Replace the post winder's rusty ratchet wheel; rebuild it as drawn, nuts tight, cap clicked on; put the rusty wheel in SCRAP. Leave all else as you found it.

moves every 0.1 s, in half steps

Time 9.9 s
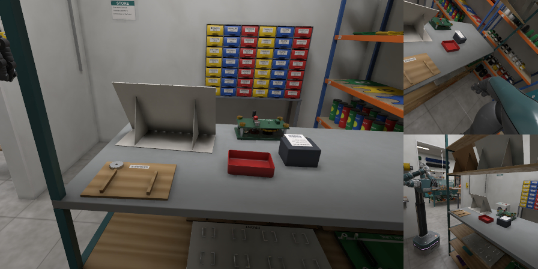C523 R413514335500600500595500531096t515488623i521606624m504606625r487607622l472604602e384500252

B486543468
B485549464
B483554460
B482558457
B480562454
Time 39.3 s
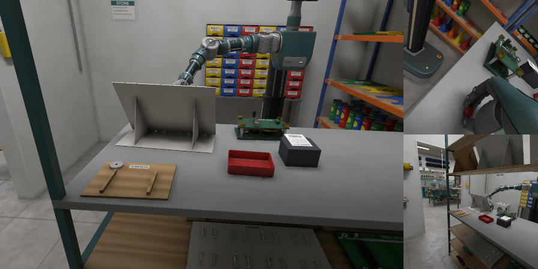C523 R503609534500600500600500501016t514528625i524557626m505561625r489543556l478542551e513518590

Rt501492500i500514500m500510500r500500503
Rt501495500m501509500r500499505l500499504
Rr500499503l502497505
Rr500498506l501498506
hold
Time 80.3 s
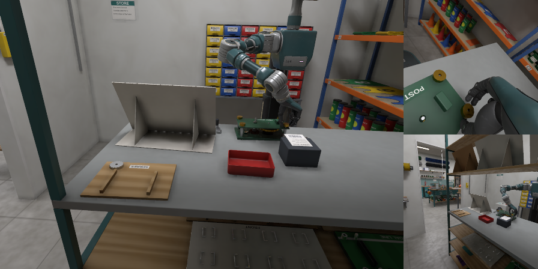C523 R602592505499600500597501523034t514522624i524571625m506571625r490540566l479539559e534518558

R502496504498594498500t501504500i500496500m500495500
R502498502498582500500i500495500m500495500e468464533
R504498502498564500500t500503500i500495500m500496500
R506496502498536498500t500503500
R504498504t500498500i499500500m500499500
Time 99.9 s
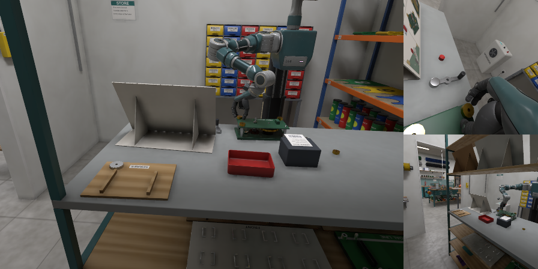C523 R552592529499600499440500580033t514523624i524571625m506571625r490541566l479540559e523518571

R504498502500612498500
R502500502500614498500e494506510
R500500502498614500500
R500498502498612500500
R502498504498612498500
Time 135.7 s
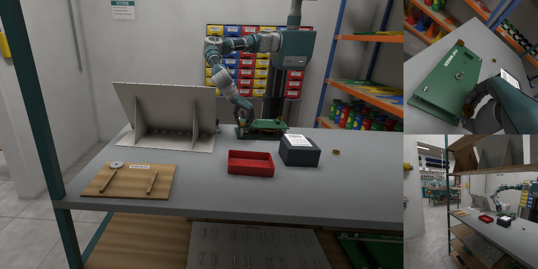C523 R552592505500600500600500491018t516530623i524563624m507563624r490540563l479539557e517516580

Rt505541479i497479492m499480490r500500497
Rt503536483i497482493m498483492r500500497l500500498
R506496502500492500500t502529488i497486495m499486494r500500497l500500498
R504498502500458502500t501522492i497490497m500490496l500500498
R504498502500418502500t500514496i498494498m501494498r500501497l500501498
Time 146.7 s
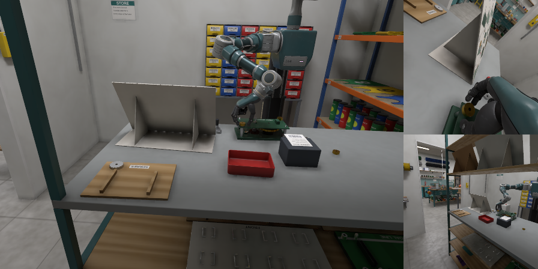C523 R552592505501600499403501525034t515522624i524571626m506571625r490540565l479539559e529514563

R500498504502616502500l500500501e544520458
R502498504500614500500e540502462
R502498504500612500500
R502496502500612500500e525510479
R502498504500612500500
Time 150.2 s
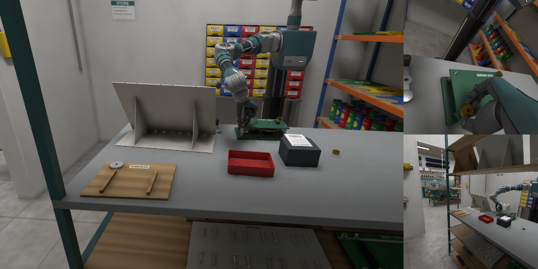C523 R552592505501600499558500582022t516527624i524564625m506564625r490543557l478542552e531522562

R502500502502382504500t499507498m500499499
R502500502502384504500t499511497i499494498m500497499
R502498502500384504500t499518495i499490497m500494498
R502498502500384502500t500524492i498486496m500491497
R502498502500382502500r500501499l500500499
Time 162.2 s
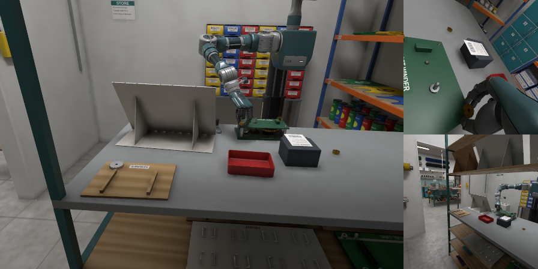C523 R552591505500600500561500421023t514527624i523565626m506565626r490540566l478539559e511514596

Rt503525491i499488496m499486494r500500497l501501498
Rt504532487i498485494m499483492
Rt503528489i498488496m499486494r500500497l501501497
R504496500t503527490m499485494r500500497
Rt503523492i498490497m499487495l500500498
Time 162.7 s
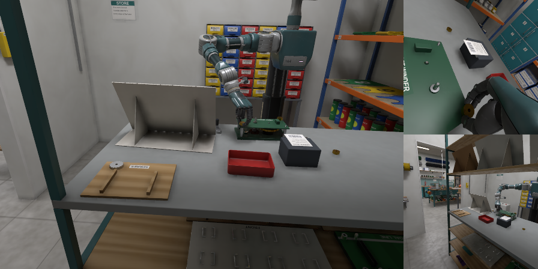C523 R552592505500600500561500421019t515529624i524562624m506563625r490540562l479540556e511514596

R506494498t502520494i498492498m500489496r500500497l500500498
Rt502516496i499494499m500491497l500500498
Rt501512497i499496499m500493498r500501497l500501498
Rt501509497i500498499m500495498r500501497l500501498
Rt500507498i500499500m500497499l500501498
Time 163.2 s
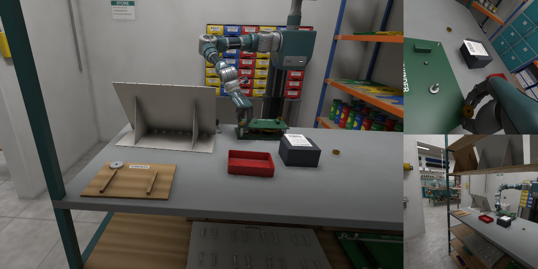C523 R552591505500600500561500421020t515527624i523562625m506563626r490541558l478541553e511514595

R504496502500486502500t500505499i500501500m500498499r500501499
R502496502500458502500t500507499r500501500l501500500
R502498502500436500500t500508498i500499499m500497498
R504498500500422500500t499509498
R504498500502406500500t499510497i500497499m500496498r500501499
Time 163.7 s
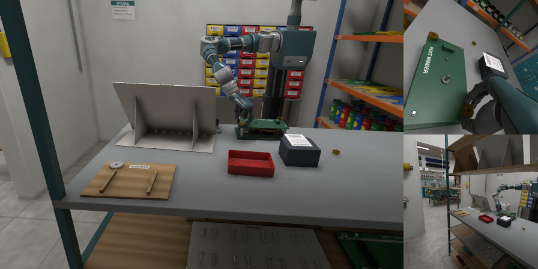C523 R552591505499600500591501459021t516527624i524563625m506563625r490542558l479541552e513516589

R504498500502392500500t499513496i499496499m500494498l500500499
R506498502502384500500t499518494i499493498m500492497
R506496502502382500500t499520494i499492498m500491497l500501499
R506496502502382500500
R506496502502384502500r499501499
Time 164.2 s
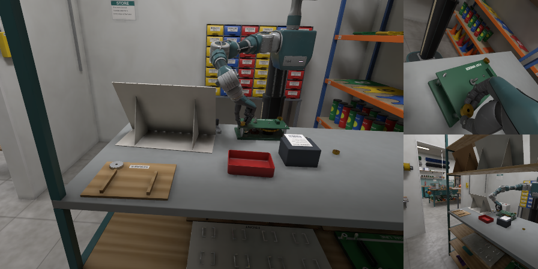C523 R552591505500600499582500557019t516528624i524563625m507563625r490543557l478542551e526521568

R506496502502384502500t498517495i499494499m499492497
R506496502502384502500t497514496i499495499m499493498e559492439
R506496502502382502500t497512497i499496499m499494498
R506496502500382502500t496509497i499497499m500496498
R506498500500382502500t496507498i499498499m500496498
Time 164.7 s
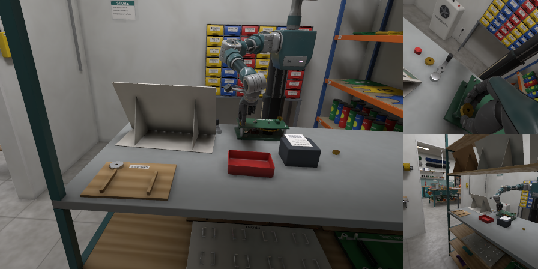C523 R552591505501600499493501600020t516529624i524564625m507564626r490543556l478542551e537519555

R506498500500384502500t496505499m500497499
R506496502502384504500t496506498m500495498r500499501l500499501
R502498500500384504500t499509497i499492498m500493497e486472509
R500498498500382502500t501509497i499490497m500493497
R502498498500382502500t502510497i498488497m499492497r500501499
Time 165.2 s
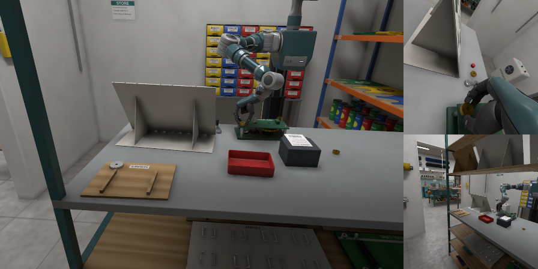C523 R552591505500600501410500544018t512532623i524566625m507564625r490542557l478541552e535513557

R502498498500384502500t504514496i498487496m499490496l500501499
R504498498498384500500t505515496m499489496
R504498498498382500500m500490496
R506498498498382500500t506514496i498489497
R506498496498382500500t506513496i498490497m500492497
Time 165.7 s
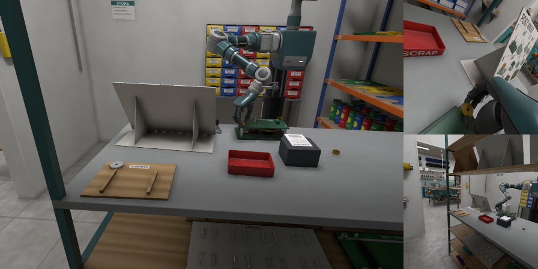C523 R552591506500600501416500445017t511531623i523564625m506562625r490543556l478542551e522509572

R508498498498382500500t506511497i499493498m500494498
R508498498498382500500t507510498
R508498500498390500500m500495498
R510498500498406498500t507510498
R510498502498420498500t507510498i499494499m500496499
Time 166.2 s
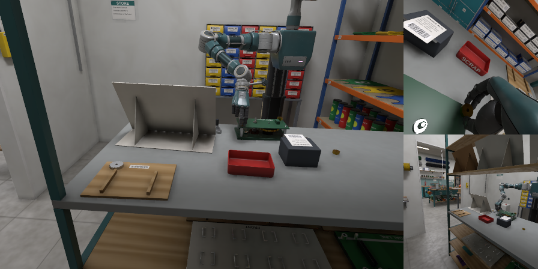C523 R551591505499600501495501400018t512529624i524564625m506562625r490543556l478542551e512509592

R510498502498432498500t507509498i499495499m500497499
R510498502496458498500e500494510
Rt506508498i499496499m500498499
R510498502498496498500t506507499m500499500
Rt506507499i500497499
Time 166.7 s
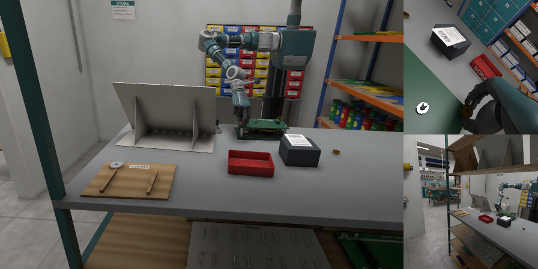C523 R552591505499600500520500402020t513528624i523563625m506562625r490543556l478542551e511508595

Rr500499501l501499501
Rm500500499
R510490502t505507499
R508478502500502498500r500500501l501500501
R504464496500512500500t502509498m500498500
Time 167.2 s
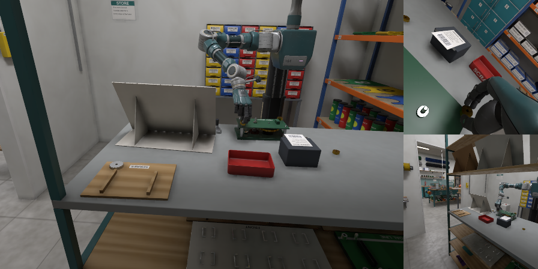C523 R553588504500600500519500402015t518531624i523561624m506563625r490542557l478541552e511508596

R498460490500524500500t498505499m500496499r500501500
R495472482500544500500t497497501i501503501m500502501r500499505l500499504
R493488476500560500500
R493498470500568500500
R494498468500570500500r500500502l500500502
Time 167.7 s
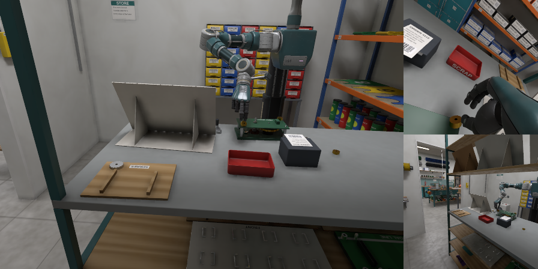C523 R550583498500600500473500404018t515531624i524564625m506564625r490541562l478540556e513507589

R495500470498570500500r500500502
R493502472500570502500r500500502l500500502
R495506476500570502500r500500502
R495512478500566500500
R495532480500548500500r500499501
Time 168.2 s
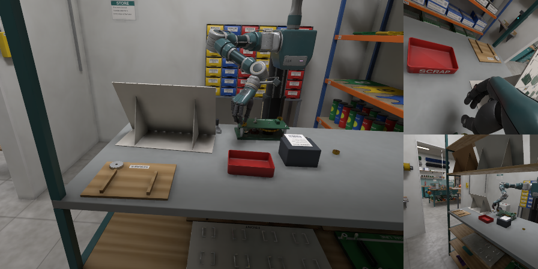C523 R549586491500600500423500437019t515530624i524564625m506564625r490541565l478540558e521507573

R495552482500528500500r500499501l501499501
R497568488500512502500
R500570496
R502556502e515518483
R502534504
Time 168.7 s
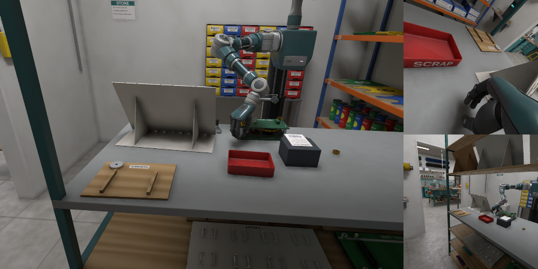C523 R548602488500600500418500443019t515530624i524564625m506564625r490540566l479539559e527513565

R502512502498500500500
R502504504
hold
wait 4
R500500504
hold
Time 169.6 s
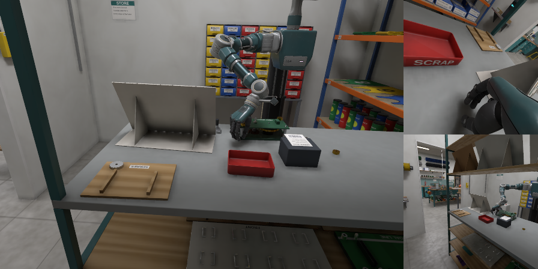C523 R548603488500600500418500443019t515530624i524564625m506564625r490540566l479539559e528514564

hold
hold
R504486502
R504472502
R502448502
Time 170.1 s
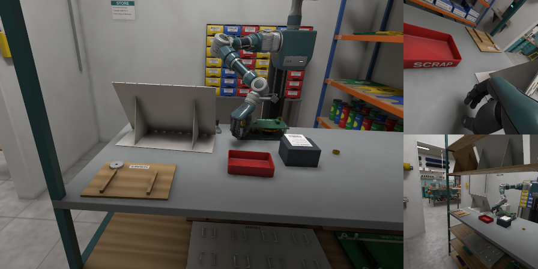C523 R548599489500600500418500443019t515530624i524564625m506564625r490540566l479539559e527513565

R502430502
R502418502
R502420502
R502438502
R502462502
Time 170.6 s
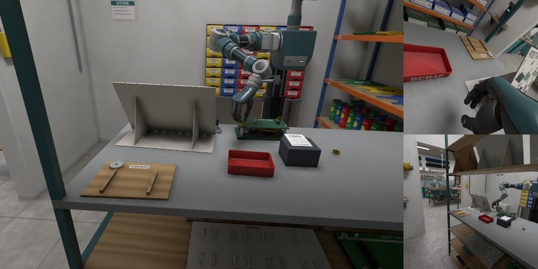C523 R548582489500600500418499443019t515530624i524564625m506564625r490540566l479539559e524507569

R502482502
hold
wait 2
Rt500498500i500502500
Rt499490502i499512503m499493494
Rt499475502i497527502m499481476
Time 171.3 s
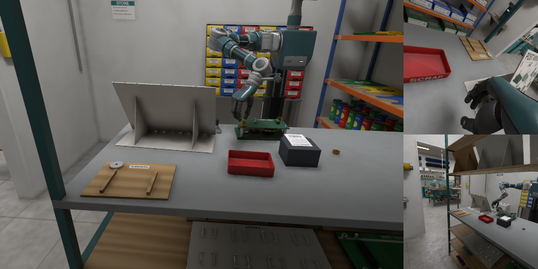C523 R548580489500600500418500443026t515525626i524571627m506559622r490540566l479539559e523506569

Rt500465500i494535499m499482462
Rt501468497i495529496m501490461
Ri494516496m501499475
Rm501500488
Rt500497499m500499495
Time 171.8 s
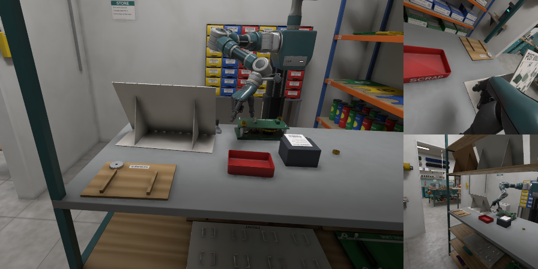C523 R548580489500600500418500443071t515489623i516605624m506544576r490540566l479539559e523506569

hold
R506498506t500505501i500495501
R511498515500502500500t500511501i500489501
R521498529t500515501i500489501
R534498546500504500500t500513500i500488500
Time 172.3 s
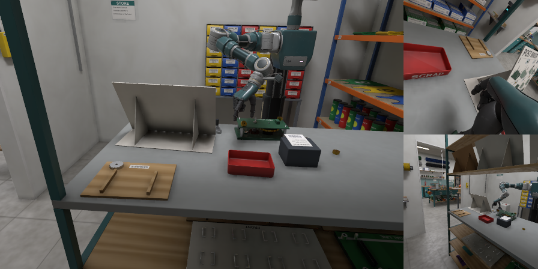C523 R550580492500600500417500444053t516501624i515594625m506543575r490540566l479539559e523506570

R538500550502504502500t500512500i500487500
R530504540508504504500t500513500i500487500
R521508523518502509500t500512500i500488500e519490475
R514508509525502515500t500514499i500487499m500500498r500500499l500500499e532490460
R508506500529500519500t500499500i500499500m500500499r500500501l500500501e540494452
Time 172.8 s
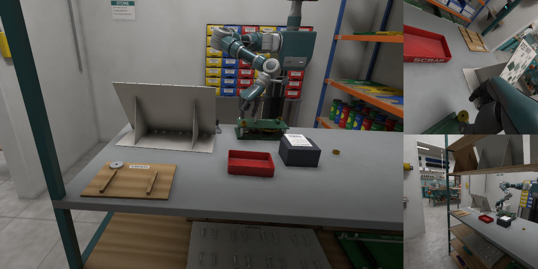C523 R556582500491599513416500446024t515520624i515574625m506543574r490540566l479539559e526505566

R506508498533500522500t500501500i500499500r500500501
R504510498533500522500t500513498i501485498m500500499r500500499l500500499
R506512498531500520500t500501500i500499500m500500501r500500499l501500500
R506510498529500517500
R504508500523500515500r500500501l500500501
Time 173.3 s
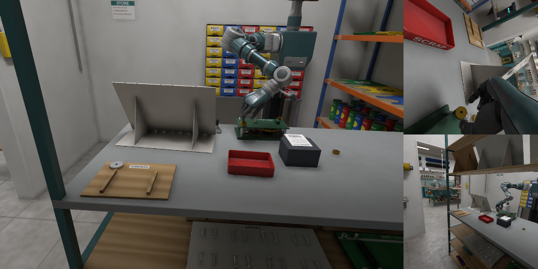C523 R556584500475588539416500446024t515520624i516573625m506543574r490540566l479539559e539505553

R504504500515500511500
hold
R502500502502500502500
hold
hold
hold
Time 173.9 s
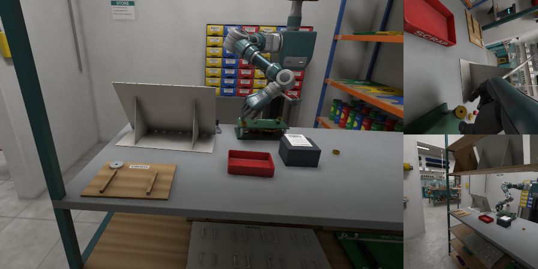C523 R556585500472585544416500446026t515518624i516575625m506543574r490540566l478539560e543506550

R498506506
R494514510
R489522513
R489524513t500504500i500498500
R491522512t500506500i500496500
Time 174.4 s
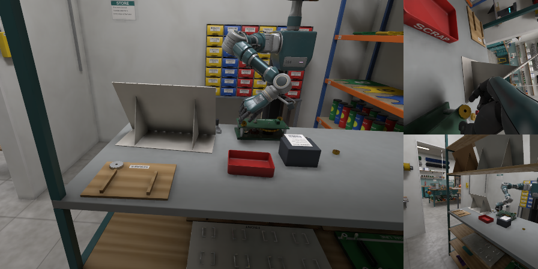C523 R553590502472585544416500446024t515520624i516574625m506543574r490540566l478539560e541508551

R496514510
R500506508t500504500i500496500
Rt499504500i499497500
Ri499497500
Rt500504500i500496500
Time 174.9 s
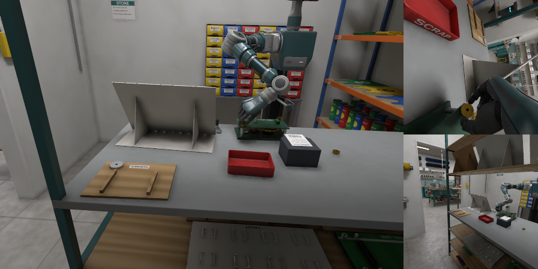C523 R553591503472585544416500446015t515526624i515569625m506543574r490540566l478539560e540509552

Rt500504500i500496500
Rt500504500i500496500
Rt500499500i500496500
Rt500503499i500497499
Rt501509498i501492498m500500498r500500498l501500498
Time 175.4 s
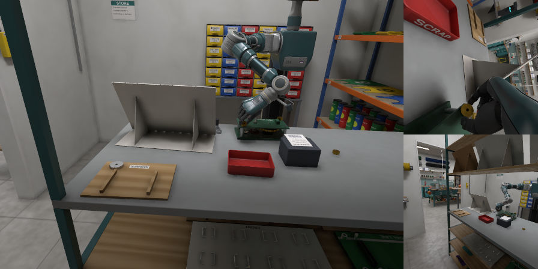C523 R553591503472585544416500446012t515528624i515566625m506543574r490540566l478539560e541509552

Rt502515496i502488497m500500497r500500497
Ri502488497m500500497l501500497
Rt501515496i501487496m500500497r500500497l501500497
Ri501487496m500500497r500500497
R502490502m500500497r500500497l500500498
